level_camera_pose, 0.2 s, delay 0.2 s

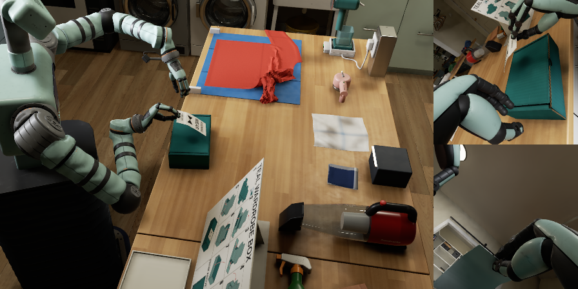R -117 905 1146, 98 19 -2, 19 -98 0, 0, tips 12 33 104, 17 41 105, 4 43 105. L -117 924 1306, 7 100 -4, -63 8 77, 22, tips 13 -22 104, 18 -57 106, 3 -57 105. Base. Camera 1966, 1 67 74, 100 -2 0
R471726537598519498519402500000t500500500i500500500m500500500 L471731576507600496437508577022t500500500i500500500m500500500 B500500500

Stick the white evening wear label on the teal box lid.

R471726536598519498519402500000t500505498i500495498m500498499 L479732566502600499460502592022
